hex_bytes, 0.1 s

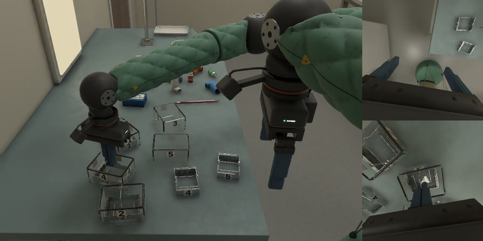R -187 551 628, -1 100 0, -95 -1 31, 1. L 149 336 396, 0 100 0, 11 0 99, 110. Camera 615, 0 56 83, 100 0 0

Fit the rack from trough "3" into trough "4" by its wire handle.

803800806800800800B90800800800800800800000
